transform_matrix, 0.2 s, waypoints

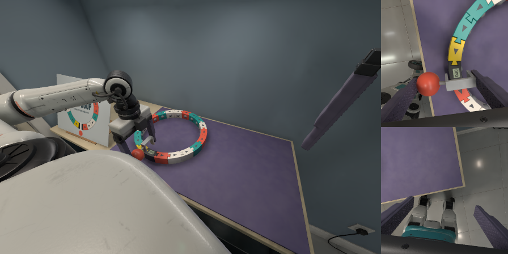R 371 -42 336, 0 0 -100, 0 -100 0, 128. L 223 425 99, 0 0 -100, 94 35 0, 112. Base. Head 46 40. Camera 129 61 488, 53 55 -64, 72 -70 0
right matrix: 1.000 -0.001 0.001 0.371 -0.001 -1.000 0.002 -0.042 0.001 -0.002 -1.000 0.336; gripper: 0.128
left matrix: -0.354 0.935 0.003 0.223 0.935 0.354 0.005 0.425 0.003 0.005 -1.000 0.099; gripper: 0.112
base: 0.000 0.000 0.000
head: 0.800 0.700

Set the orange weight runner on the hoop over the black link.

left matrix: -0.354 0.935 0.003 0.223 0.935 0.354 0.004 0.425 0.003 0.004 -1.000 0.096; gripper: 0.098
